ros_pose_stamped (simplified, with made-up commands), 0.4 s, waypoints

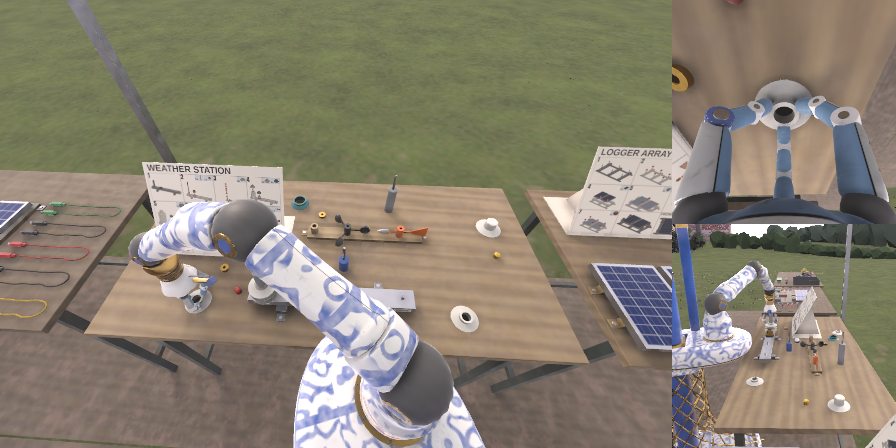R 433 447 22, -1 1 -100, -66 75 1, 31, tips 0 -23 147, 21 11 147, -21 12 147. Base. Head -14 50. Camera 14 132 754, 62 -16 -77, -25 -97 0
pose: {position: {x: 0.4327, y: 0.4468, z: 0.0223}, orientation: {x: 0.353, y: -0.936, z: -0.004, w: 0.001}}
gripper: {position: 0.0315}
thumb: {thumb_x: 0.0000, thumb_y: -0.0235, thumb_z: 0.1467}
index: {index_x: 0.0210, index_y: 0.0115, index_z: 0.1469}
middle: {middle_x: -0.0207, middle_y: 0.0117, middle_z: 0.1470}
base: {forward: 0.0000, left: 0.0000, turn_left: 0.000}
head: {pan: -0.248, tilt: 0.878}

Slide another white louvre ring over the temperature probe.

pose: {position: {x: 0.4327, y: 0.4446, z: 0.0399}, orientation: {x: 0.353, y: -0.936, z: -0.003, w: 0.001}}
gripper: {position: 0.0145}
thumb: {thumb_x: 0.0000, thumb_y: -0.0045, thumb_z: 0.1397}
index: {index_x: 0.0030, index_y: 0.0015, index_z: 0.1379}
middle: {middle_x: -0.0027, middle_y: 0.0017, middle_z: 0.1380}
base: {forward: 0.0002, left: 0.0001, turn_left: 0.000}
head: {pan: -0.245, tilt: 0.879}
